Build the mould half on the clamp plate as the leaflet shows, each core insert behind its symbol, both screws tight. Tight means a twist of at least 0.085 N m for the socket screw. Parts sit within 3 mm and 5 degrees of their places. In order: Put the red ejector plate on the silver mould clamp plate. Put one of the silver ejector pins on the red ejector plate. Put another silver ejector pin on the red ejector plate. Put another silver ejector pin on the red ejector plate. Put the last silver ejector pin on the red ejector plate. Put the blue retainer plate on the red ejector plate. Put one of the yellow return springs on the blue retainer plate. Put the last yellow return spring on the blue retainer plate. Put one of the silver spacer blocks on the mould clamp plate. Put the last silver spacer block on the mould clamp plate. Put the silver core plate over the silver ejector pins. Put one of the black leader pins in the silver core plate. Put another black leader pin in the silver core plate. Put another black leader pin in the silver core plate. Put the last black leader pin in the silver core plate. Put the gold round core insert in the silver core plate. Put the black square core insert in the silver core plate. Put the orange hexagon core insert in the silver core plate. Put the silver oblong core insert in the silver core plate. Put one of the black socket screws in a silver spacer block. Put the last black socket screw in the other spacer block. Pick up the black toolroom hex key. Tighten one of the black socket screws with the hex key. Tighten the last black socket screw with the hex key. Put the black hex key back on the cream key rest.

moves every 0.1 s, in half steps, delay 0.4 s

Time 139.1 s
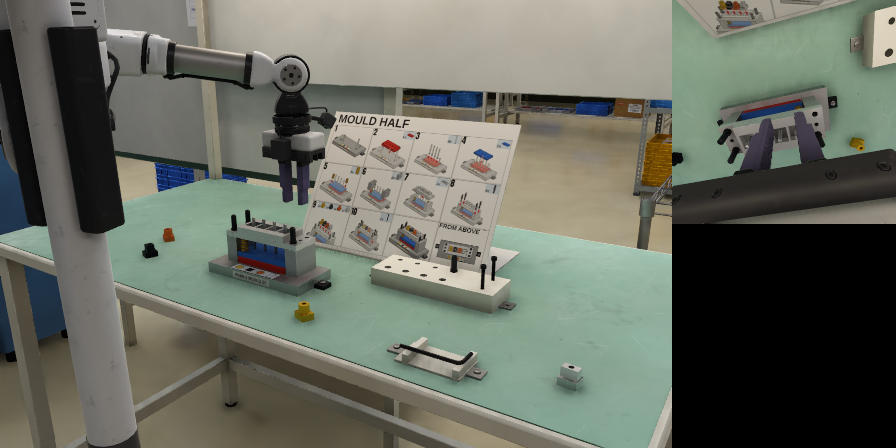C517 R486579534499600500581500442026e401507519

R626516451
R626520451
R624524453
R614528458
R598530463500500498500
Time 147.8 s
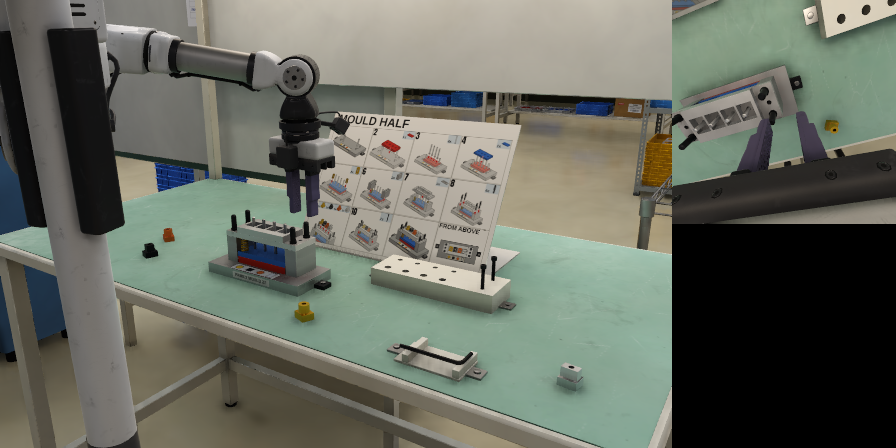C517 R484579509500600501573500431040e395504517

R501566440498516500500
R500550466500510500500
R499528488
hold
hold
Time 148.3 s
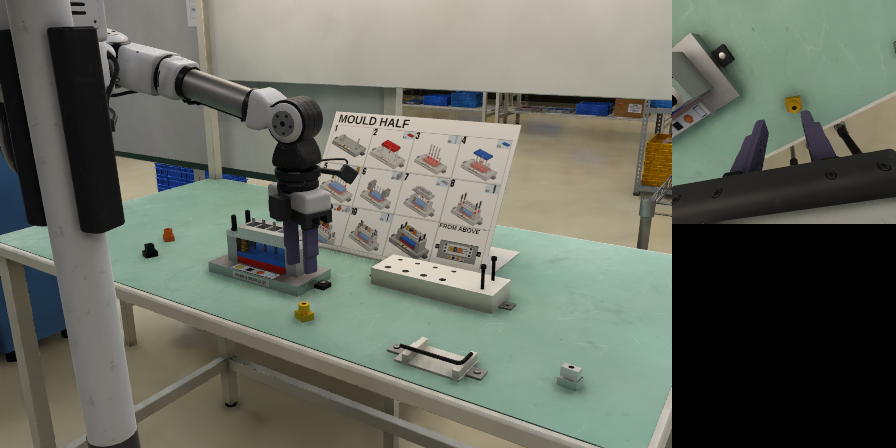C517 R484595484500600500556500417040e405512521

hold
R500514502500502500500
R502528502
R502536502498502500500
R500536502
R500532500
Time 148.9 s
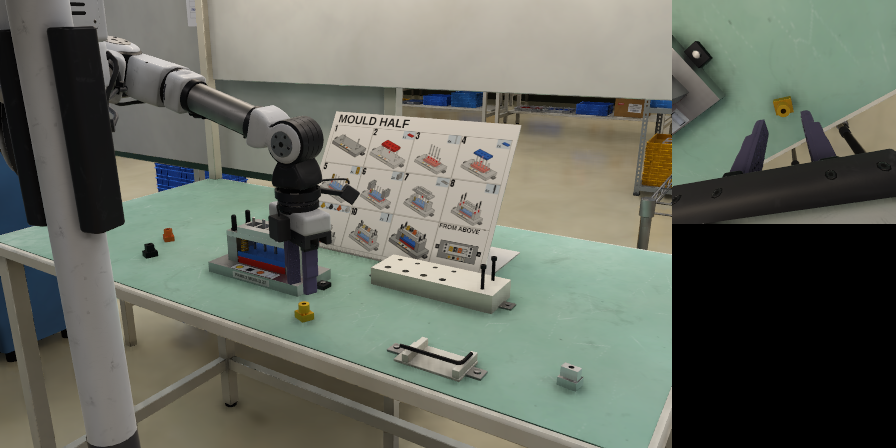C517 R484599482500600500554500416040e407514521

R500526500
R500516500
hold
R500500500
R500498500500500498468
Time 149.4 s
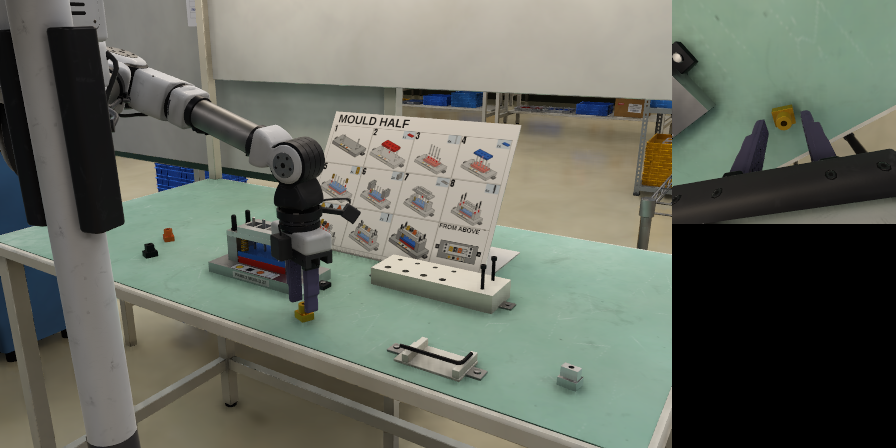C517 R484608483500600499553500415040e408519522

hold
hold
hold
hold
hold
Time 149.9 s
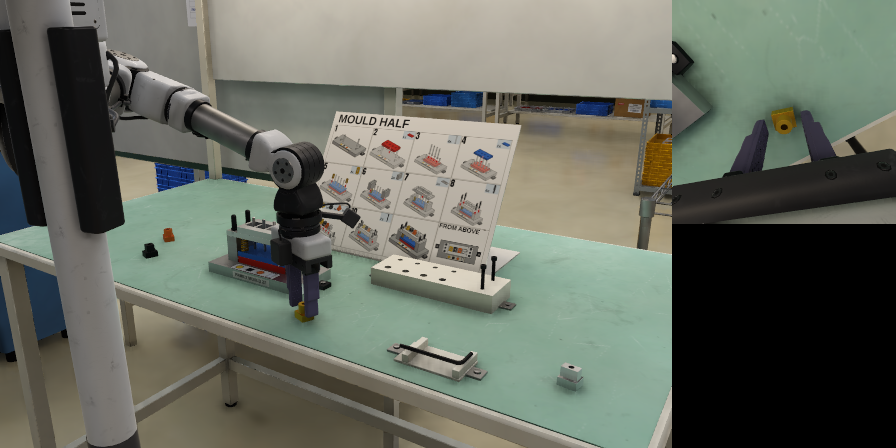C517 R484608483501600499553499415034e408520522

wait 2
R500482500500504502500
R498460502500508502500
R495430510502516500500
R487412523500526500500
R478400545500538500500
R467400568500548500500
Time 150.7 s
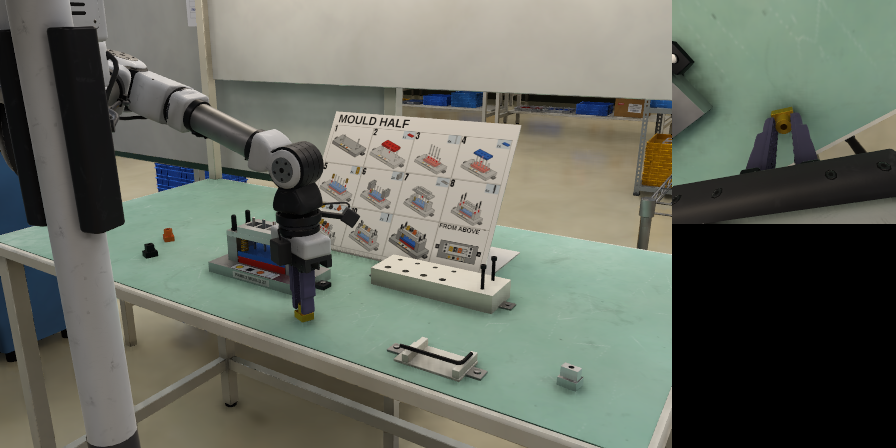C517 R484608483500600499553499415017e408519522

R459414590500556500500e412468467
R451432603500562502500e416490468
R448454613502562502500
R446470615502564502500
R446486617502564500500
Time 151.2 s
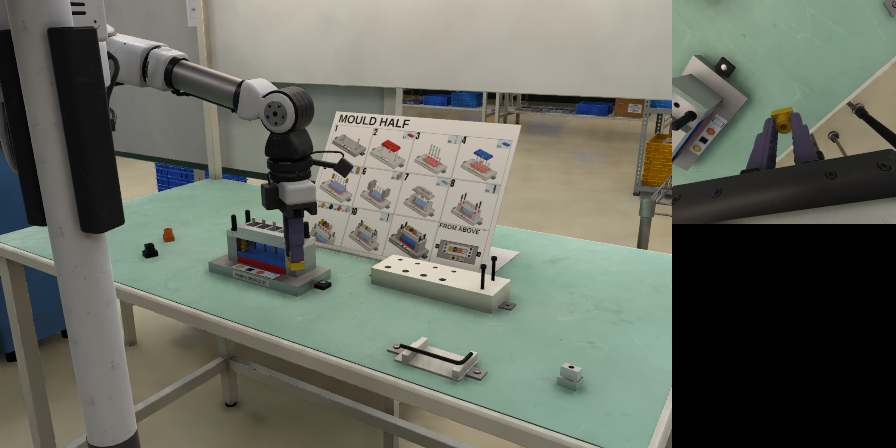C517 R480586491501600500529500404017e396506518

R448498615502562500500
R451510603502556500500
R458518584502548502500
R473522559502536502500
R484522537502522502500
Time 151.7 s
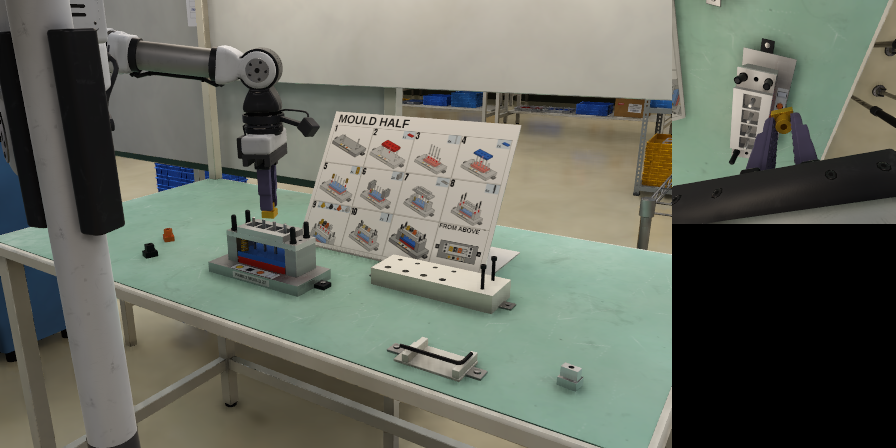C517 R467575521500600500471500404017e376508510

R493516516500510500500
R498506506500504500500
R500500500
hold
hold
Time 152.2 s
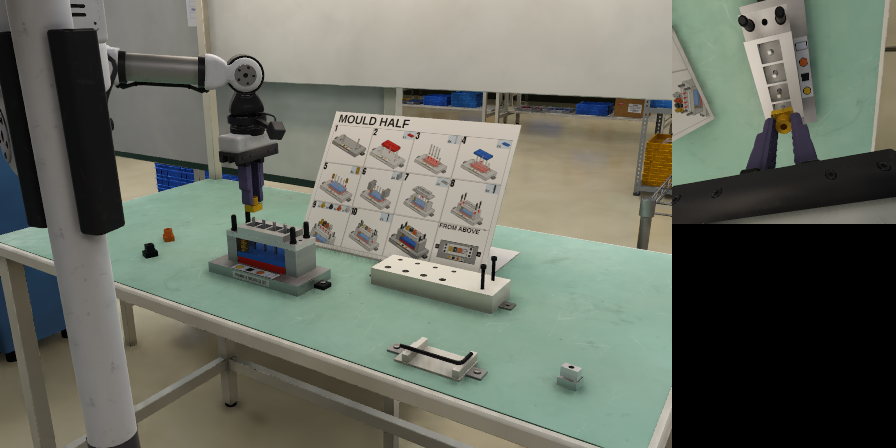C517 R459580538500600500442500418017e373512509

hold
R502506498
R502512498500502500500
R502512498
R500506500
R500504500
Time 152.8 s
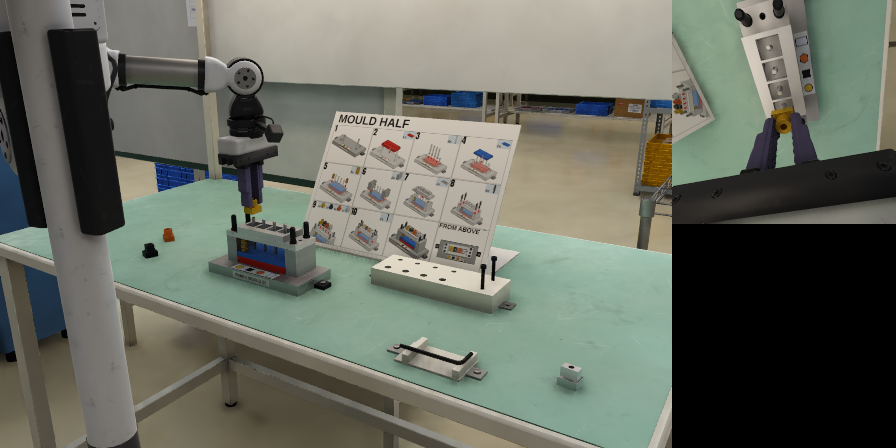C517 R459580538500600500441500419017e374512509

R500508500
R500514500
R500520500
R500518500
R500514500
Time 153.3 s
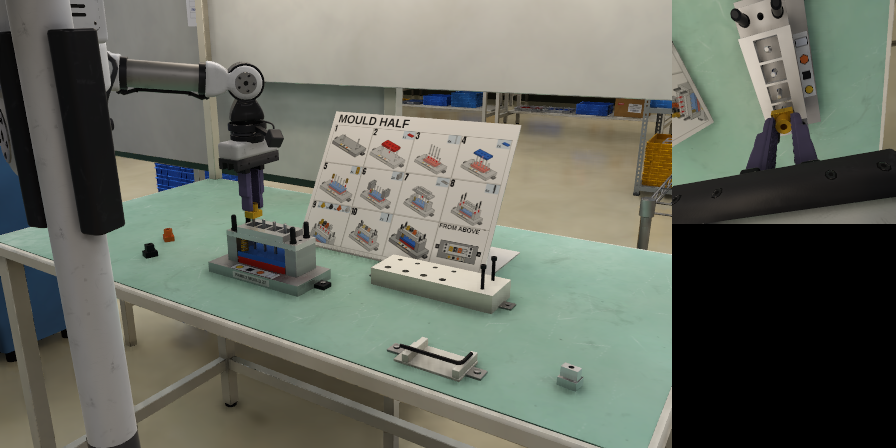C517 R459582538500600500441500420017e374514510

R500512500
R500516500
R500514500
R500510502
hold
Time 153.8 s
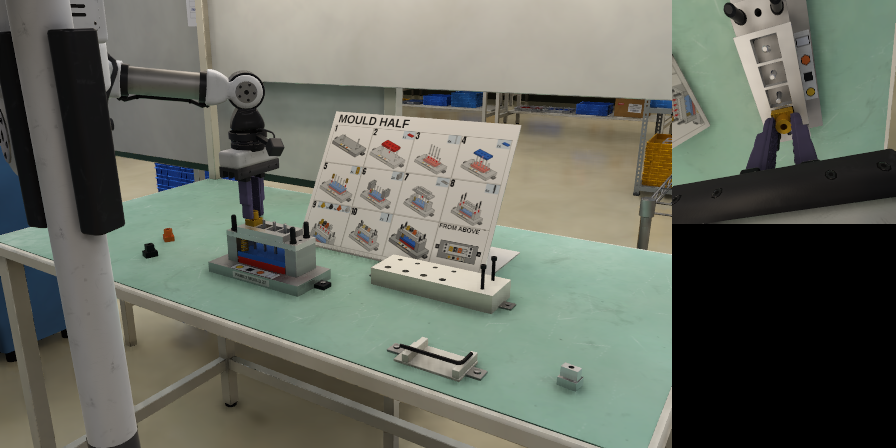C517 R459586537500600500441500420017e374515510

hold
R500502500502500500510
R500502500502500500509
hold
hold
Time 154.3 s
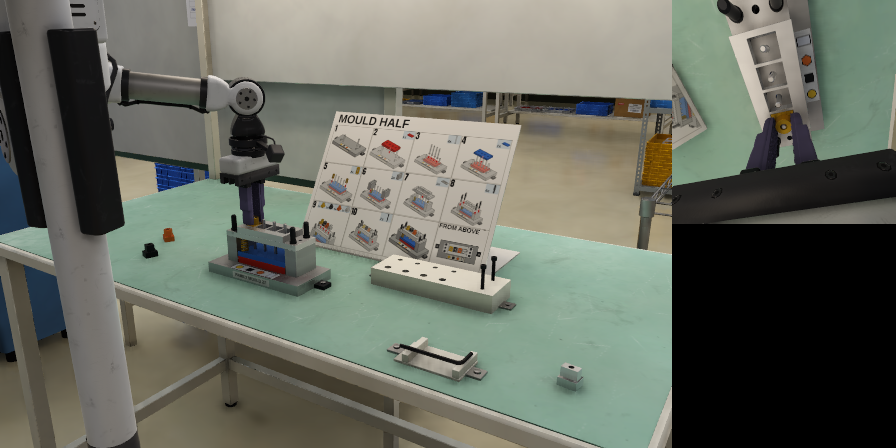C517 R459589538500600500441500420017e374517510

hold
hold
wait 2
R500484500
R498464500500502500512
R482448507500504500500
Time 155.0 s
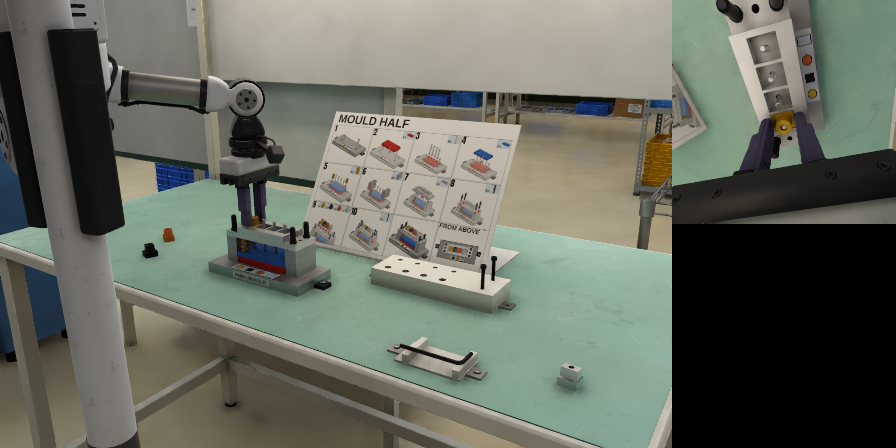C517 R459589538500600501441500420026e374517510

R461448514500508500500
R427462528500512500500
R402482537500516500500
R386504544500518500500
R384518544500518500500
R384528544500518500500
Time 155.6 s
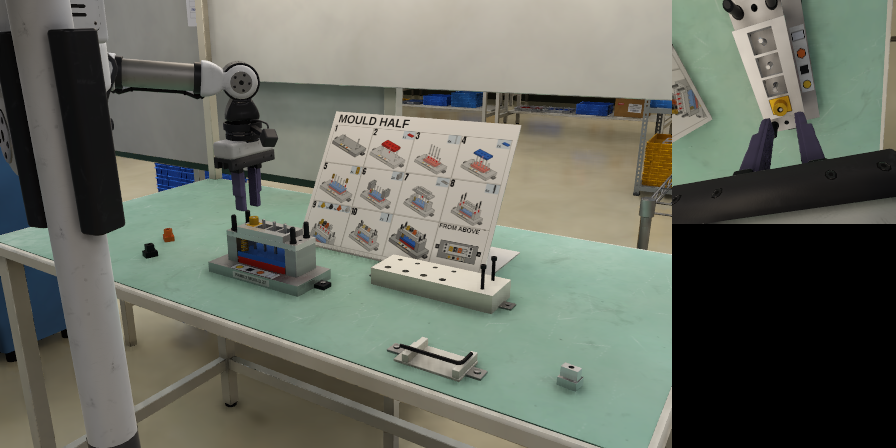C517 R454579539500600501438501422034e368512506

R386536544500518502500
R388544542500518502500
R394550540500518502500
R408556535500516500500
R425558528500512500500
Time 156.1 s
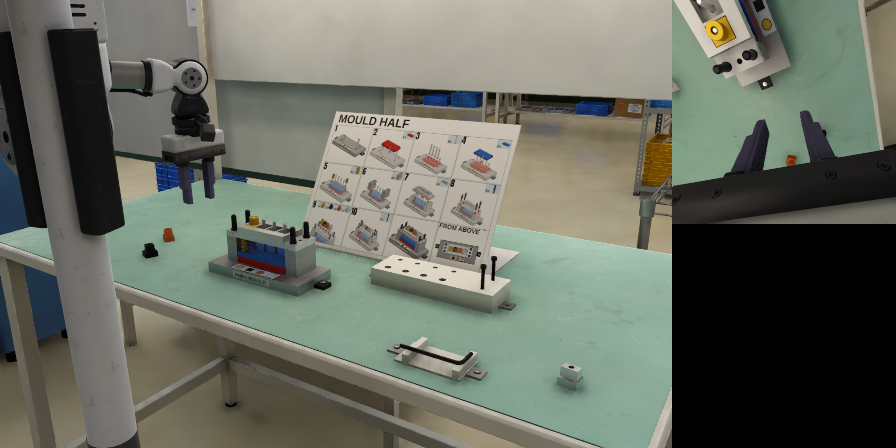C517 R426582550501600501426501432038e354516494

R453550518500508500500
R476538509502506502500
R490520505
R496508500
hold
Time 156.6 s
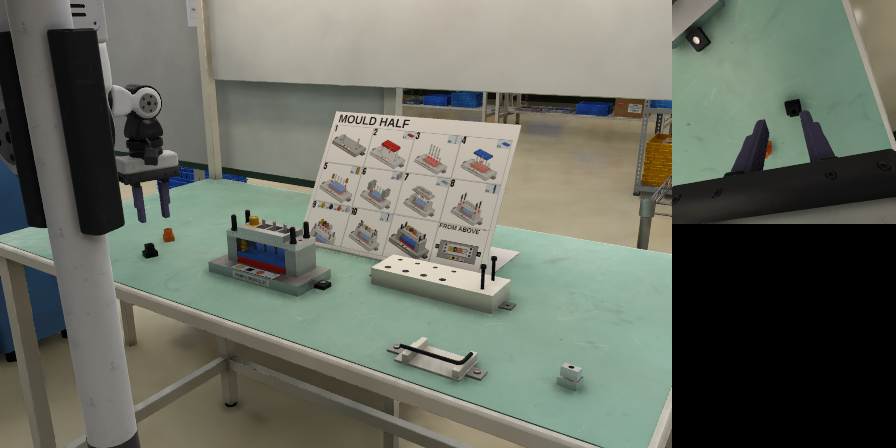C517 R403595559501600500418500443038e348523488

hold
hold
R502514500498498500500
R502528498
R502538498498498498500
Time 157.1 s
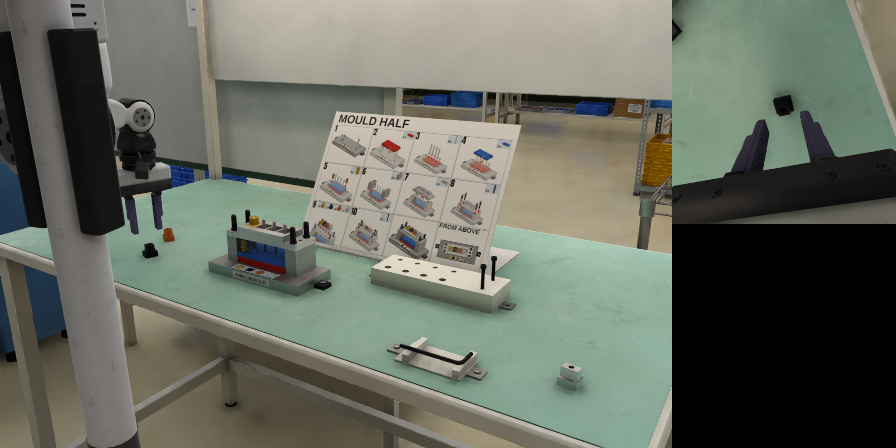C517 R401599559500600501417500445038e348524488

R500536500500498498500
R500532500
R502528500
R502516500
R500506500
hold
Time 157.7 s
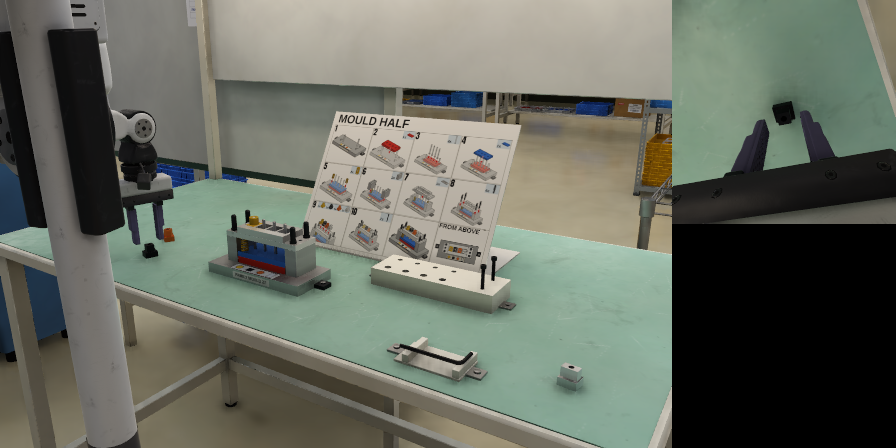C517 R401606559501600500418500443038e348528489

R500500500500500500469
R500500500
hold
hold
hold
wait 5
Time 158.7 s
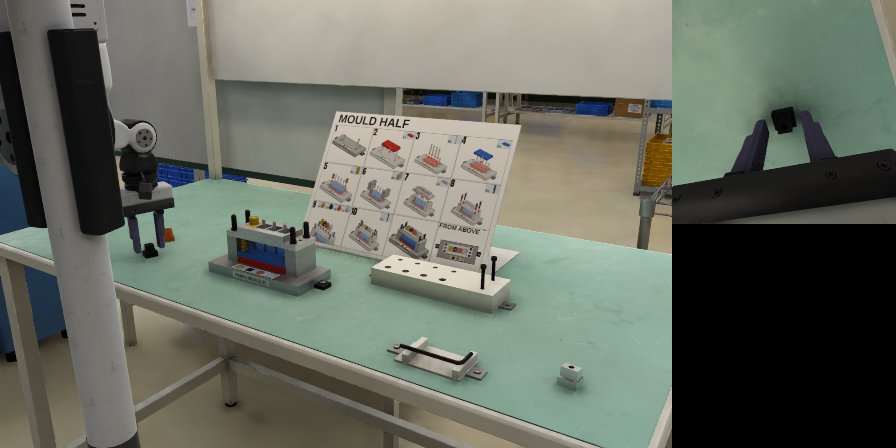C517 R402609559501600500418500443038e348529489

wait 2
R500484500
R504464498500498500500
R516442493500496500500e496474498
R529430488500494500500e502470502
R551422479500490500500e509466510
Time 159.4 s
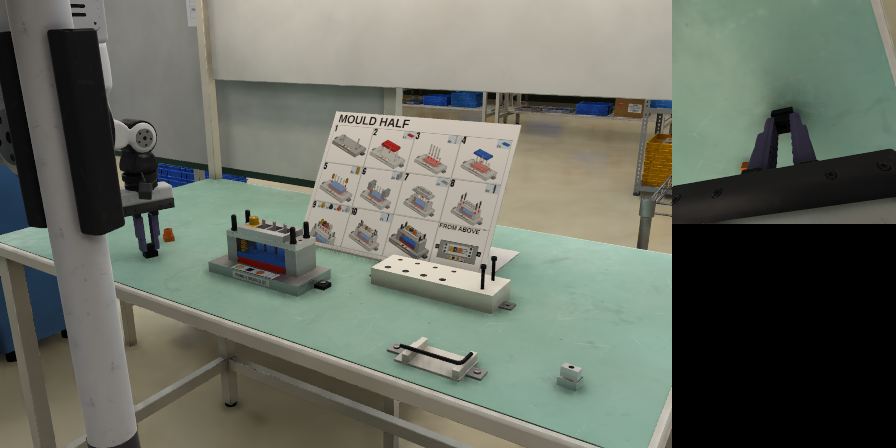C517 R402608559501600500418500443015e348529489

R573420470500488500500
R590426463500486500500
R598436461500486500500
R604446459498486500500
R606454456498486500500
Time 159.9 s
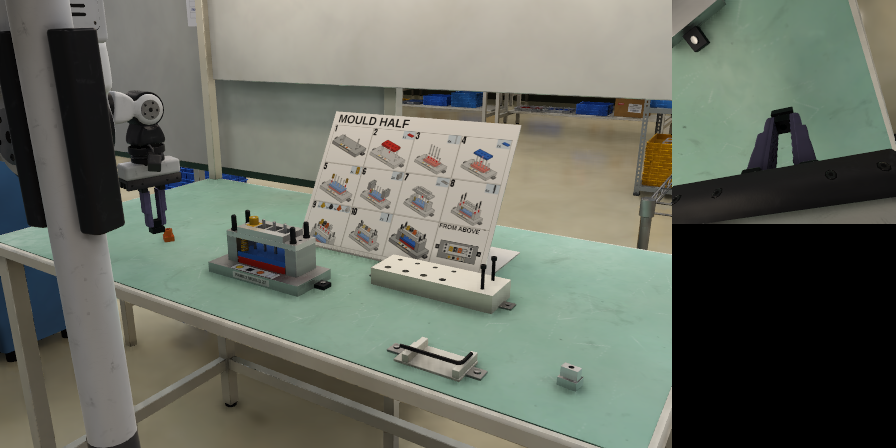C517 R411591555501600500422501438015e349521490

R608462456500484500500
R610470456500484498500
R612478456500484498500
R608490456500486500500
R594504463500488500500
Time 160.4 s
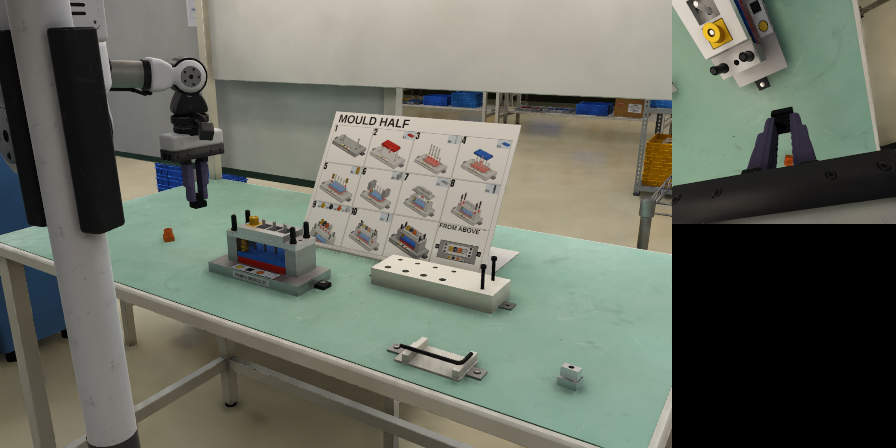C517 R437578545500600500431500428015e359512499

R575516470500490500500
R547524482500492498500
R523526489
R508518496
hold
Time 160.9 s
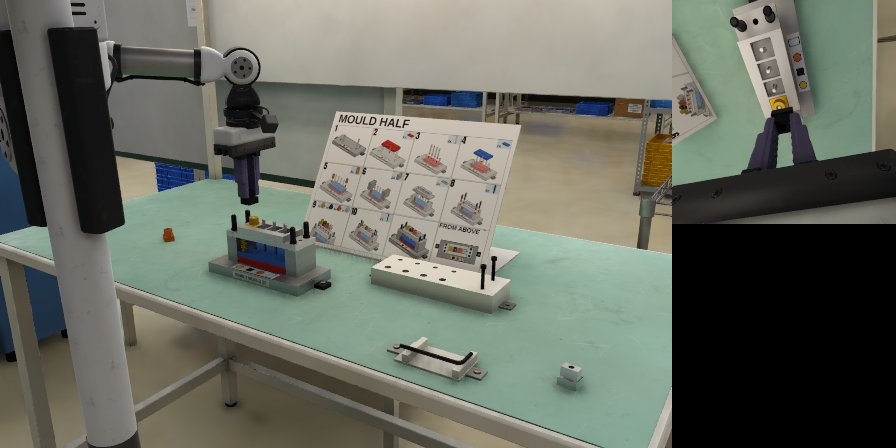C517 R461576535499600500440500420015e375510510

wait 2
R500504502500498500500
R500510502
R500510500500498500500
R500506500
R500504500
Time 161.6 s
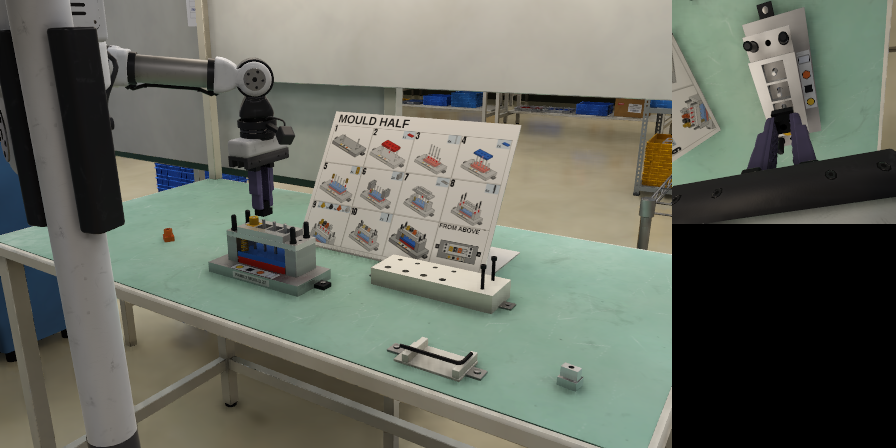C517 R464580534500600501441501419015e377512511

R500508500
R500514500
R500520500
R500518500
R500514500
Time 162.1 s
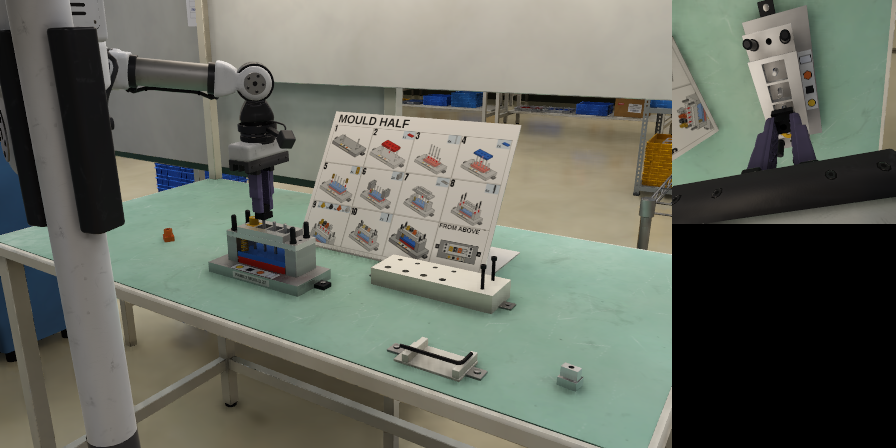C517 R464582534500600501442501419015e377512511

R500512500
R500516500
R500514500
R500510500
R500504500
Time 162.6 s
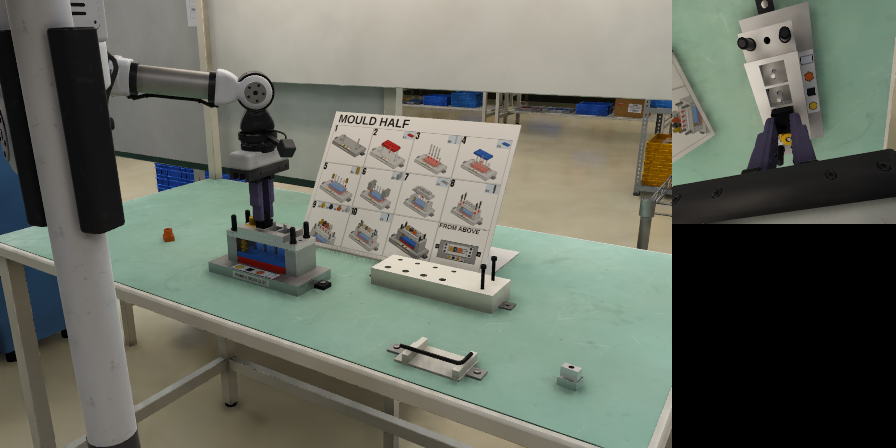C517 R464586534500600501442501419015e377515512

hold
hold
R500500500500500500510
R500500500500500500509
hold
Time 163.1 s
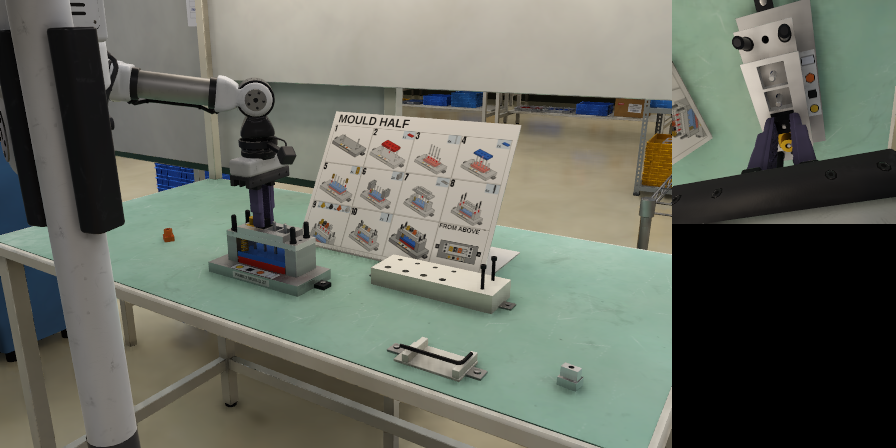C517 R464589534500600501442501419015e377516512

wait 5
R500482500
R498464502500498500514
R483448513500490500500
R464448530500480500500
R437462553500468500500
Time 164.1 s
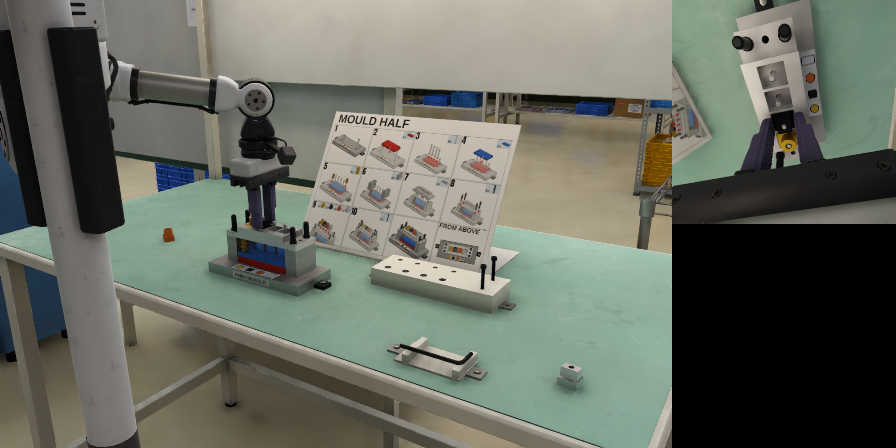C517 R464589534500600501442501419024e377515512

R416480573498462500500
R402498581498456500500
R402510583500456500500
R402518583500456500500e467520480
R402522583500456500500
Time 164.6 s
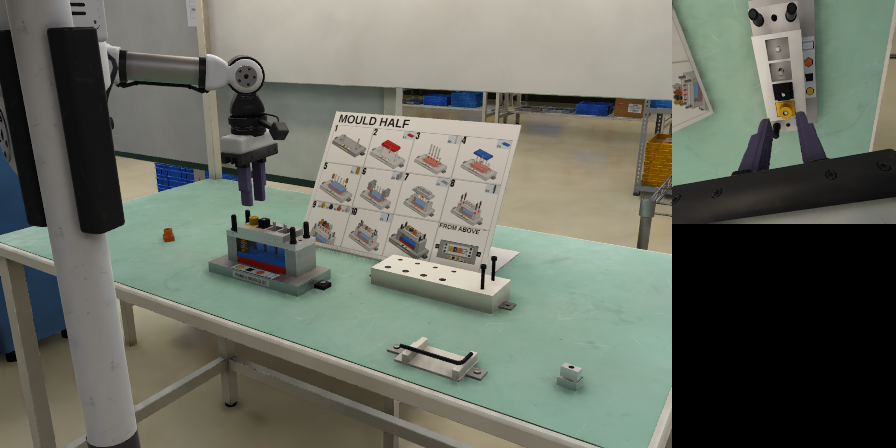C517 R455578541500600501456501410039e371510507

R404530581500456500500
R404534581502456502500
R408540581502456502500
R410546577500456500500
R421552568500462500500
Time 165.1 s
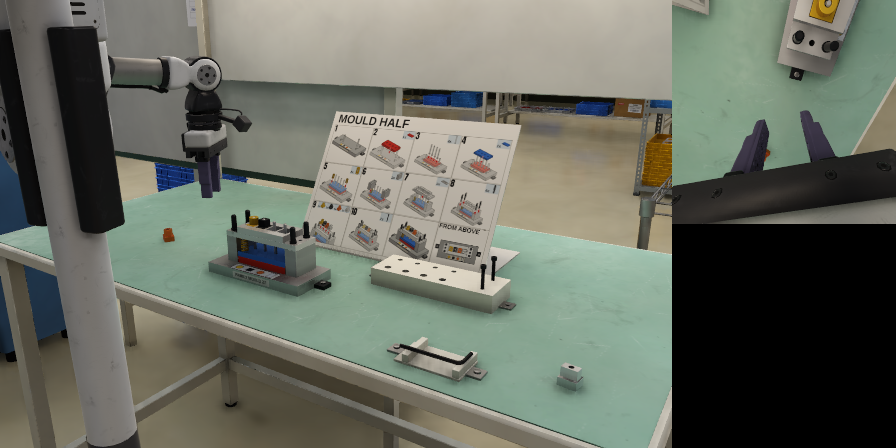C517 R431581562500600500492500400038e363514503

R435552555500468500500
R458546538502478502500
R477538521502486502500
R492522508502494500500
hold
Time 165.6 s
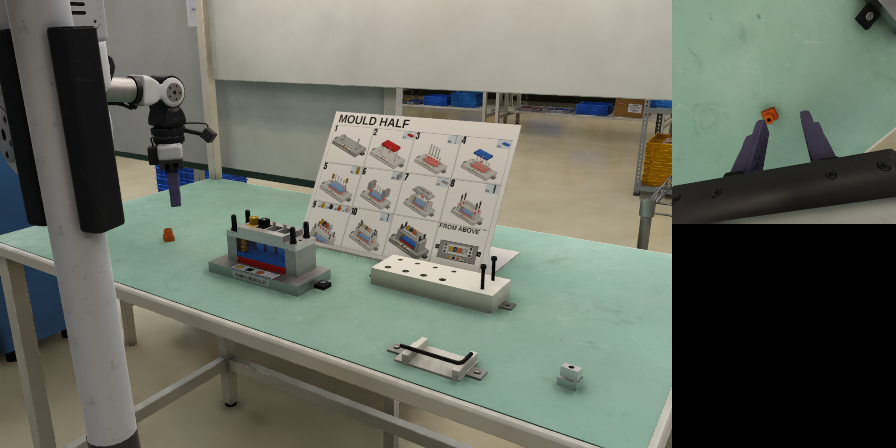C517 R409592581500600499528499404038e364522504

R500500500
hold
hold
R500516498
R500530496
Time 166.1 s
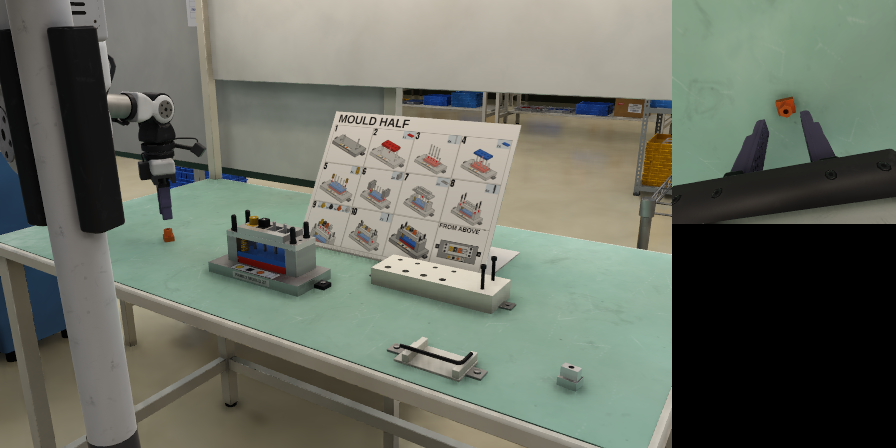C517 R405599585500600500537500407038e365524505

R500540496498500502500
R500538498
R500534500
R500528500
R500516500
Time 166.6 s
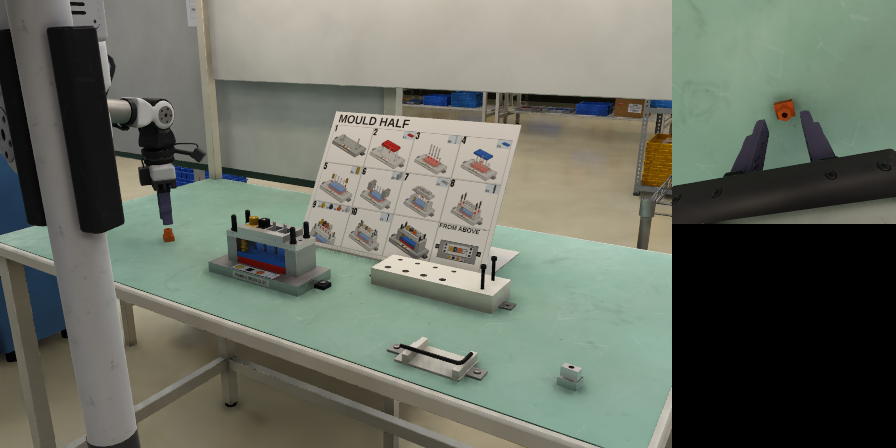C517 R404603584500600500537500407038e365527505

hold
hold
R500500500500498500469
hold
hold
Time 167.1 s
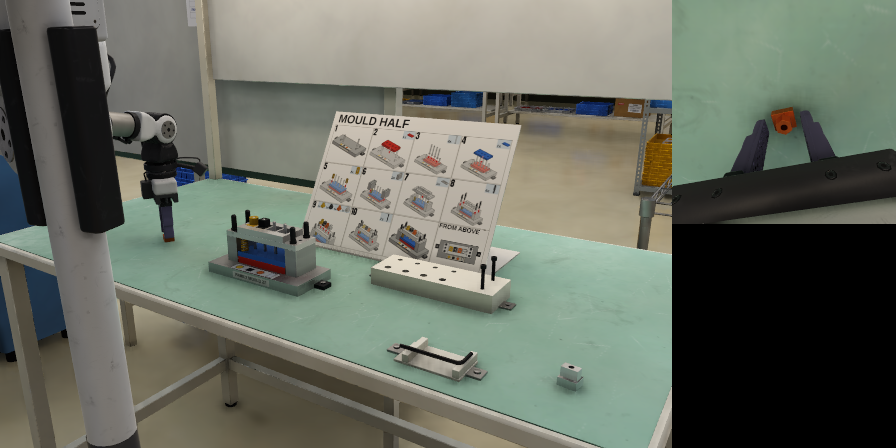C517 R405609584499600500536500407038e366530505

hold
hold
hold
hold
hold
hold
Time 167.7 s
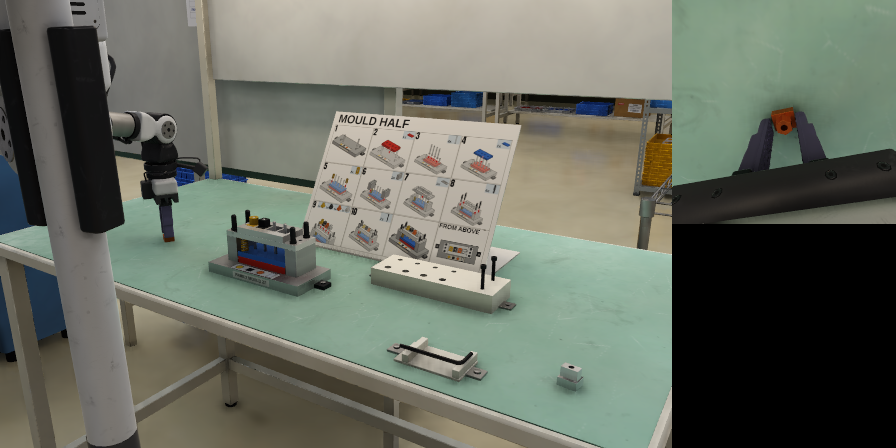C517 R405609584499600500537500407016e366530505

hold
R500482498500502500500
R504464496500506500500
R515442487500512500500
R531430474500518500500
R552422459500526500500
R567424444500532500500
R581432434500536498500
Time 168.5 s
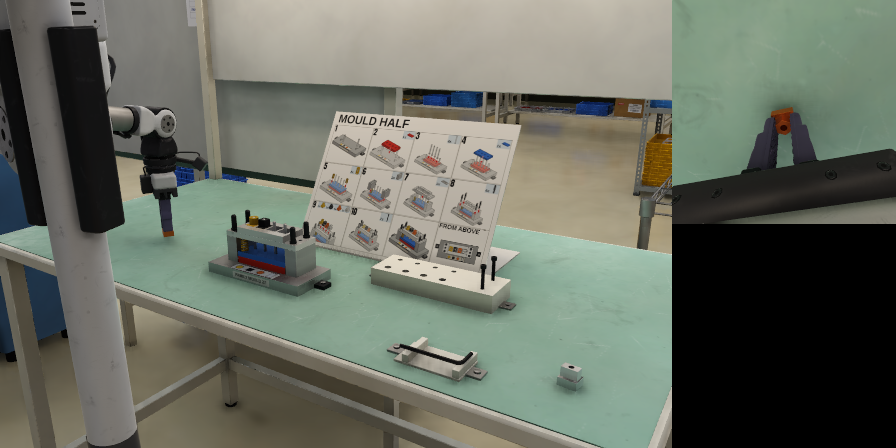C517 R406603583499600500534500406016e365526505

R584442427500538500500
R590450425498538500500
R592458425498538500500
R594464423498540500500
R596468421500540498500e523490515
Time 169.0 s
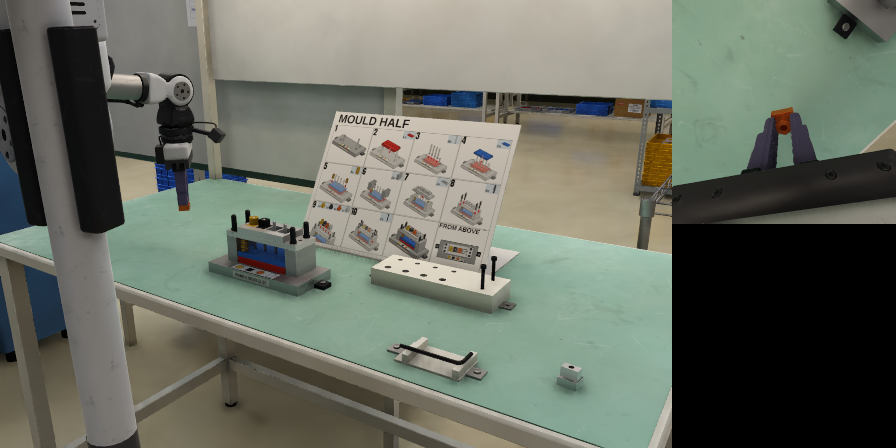C517 R422586569499600501507501400016e362515502

R598472421500540498500
R596480421500540500500
R594488421498540500500
R592496423498538500500
R581508434500532498500
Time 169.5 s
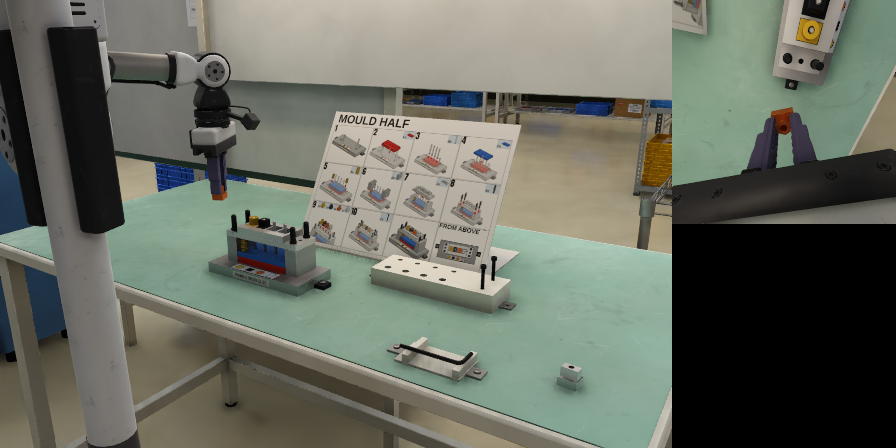C517 R443577552500600501477501403016e366510504

R565518447500526500500
R542524466500518500500
R523524483500512500500
R508516494
hold
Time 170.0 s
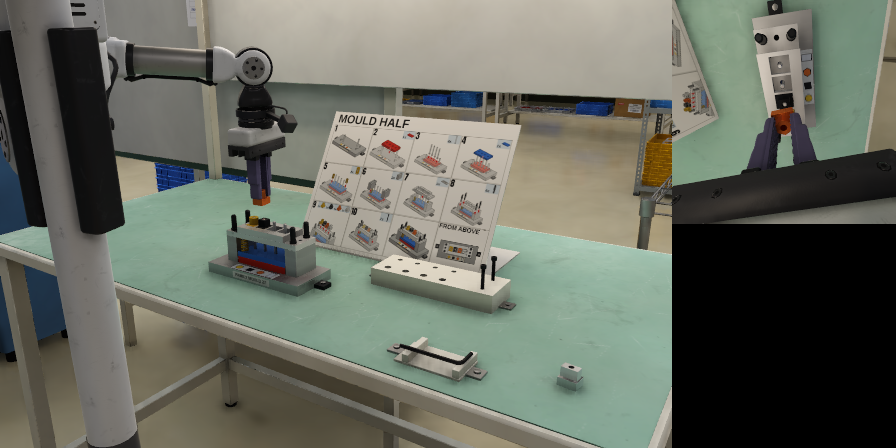C517 R466577532500600501446500416016e379510512

R500500500
hold
hold
R500506500
R502512500
R502512500
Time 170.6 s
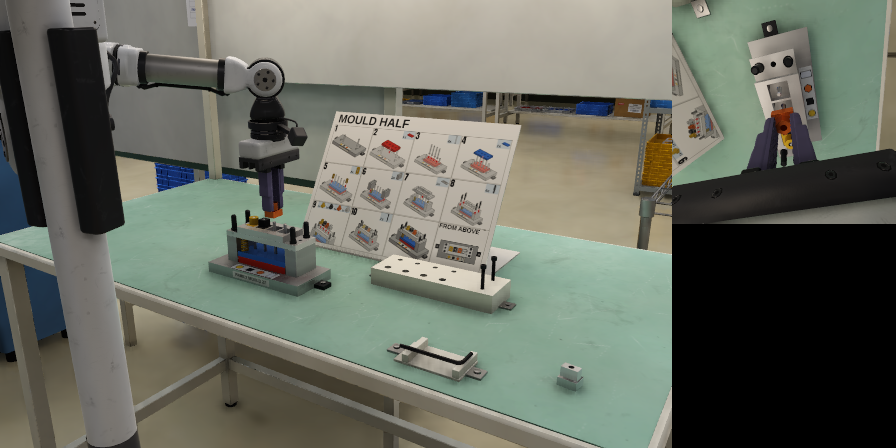C517 R469580530500600501442500419016e381511513

R502508502
R500506500
R500508500
R500514500
R500520500
R500518500
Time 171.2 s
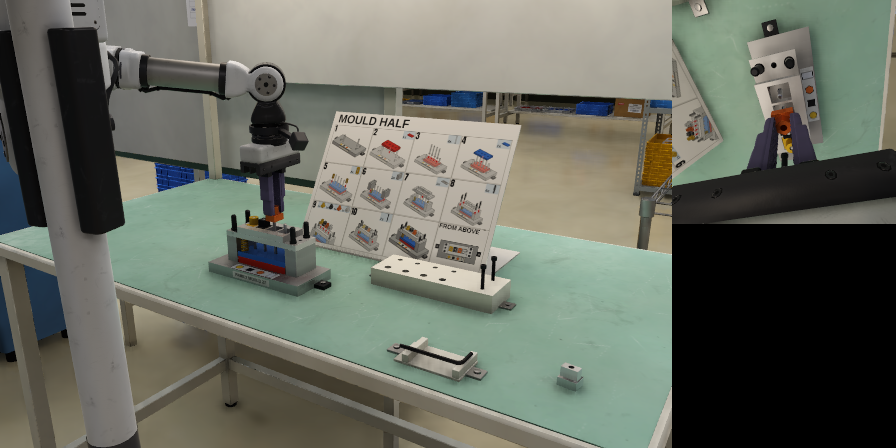C517 R470582530500600501442500419016e382512514

R500512500
R500512500
R500516500
R500518500
R500510500
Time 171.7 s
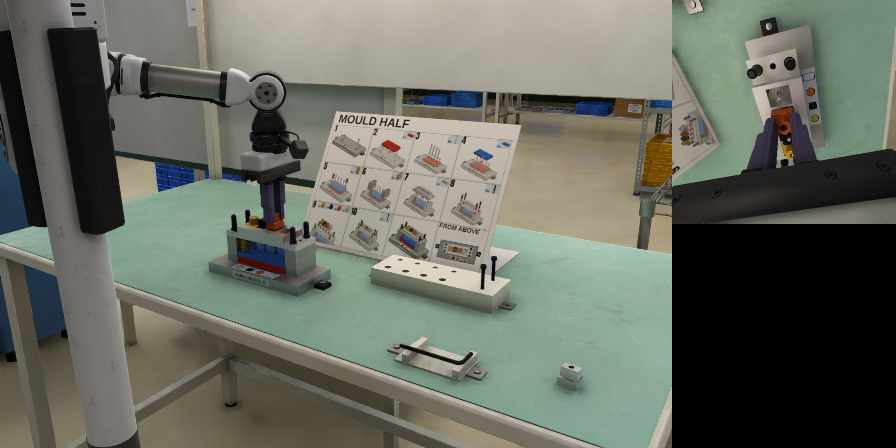C517 R470586530500600501442500419016e382514514

R500504500
hold
hold
R500500500500502500510
hold
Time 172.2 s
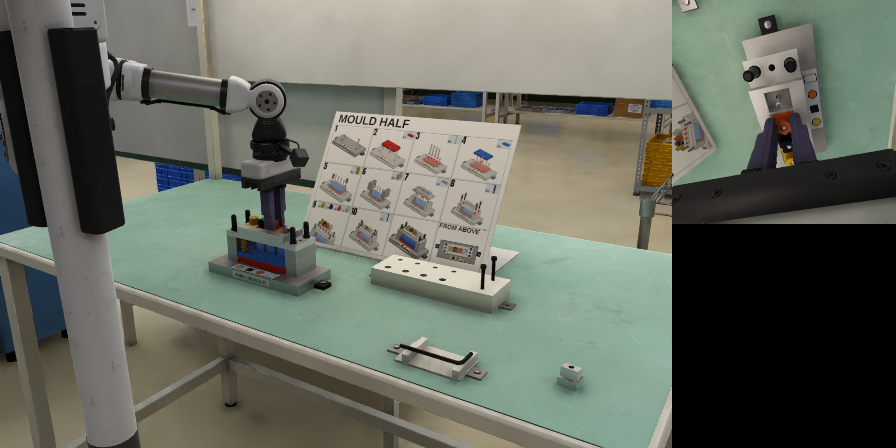C517 R469589530500600501442500419016e382516514

hold
hold
hold
hold
hold
hold
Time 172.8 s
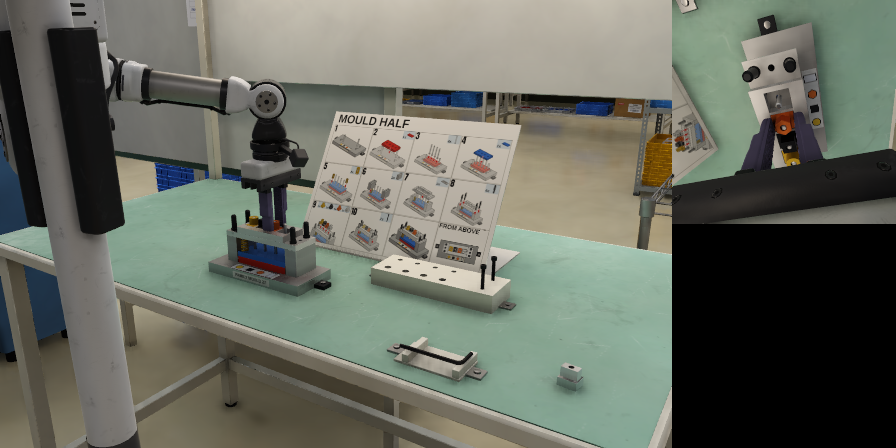C517 R469589530500600501441500419026e382516514

R500482500
R504462498500498500518
R521450479500490500500
R544452456500480500500
R572466430500470500500
R590478415498464500500
R597492407498462500500
R597498405498462498500
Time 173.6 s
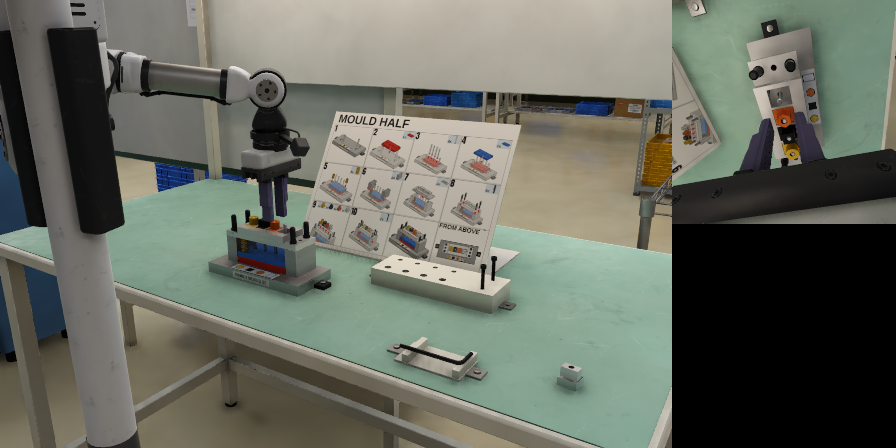C517 R472582528500600501445501417026e385511515

R599502403500462498500
R599506403500460500500e623498512
R599508403500460500500e624504506
R599510405498460498500
R599512405498460498500
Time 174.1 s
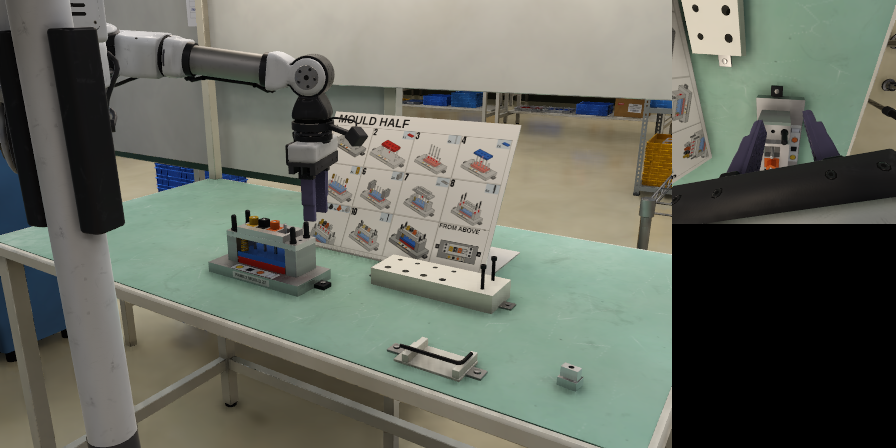C517 R494578506500600500473500404044e409507520

R597514405498462500500
R597516405500462500500
R597518405500460498500
R597520405500460498500
R597520405500462498500
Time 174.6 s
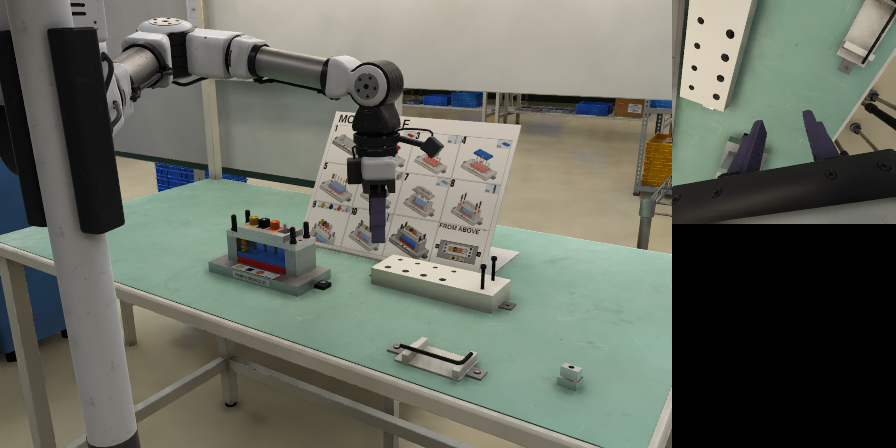C517 R516580484500600500503500400044e435507520

R597522405500462500500
R597526405500462500500
R595530407498460500500
R593534411500462498500
R586536417500464498500
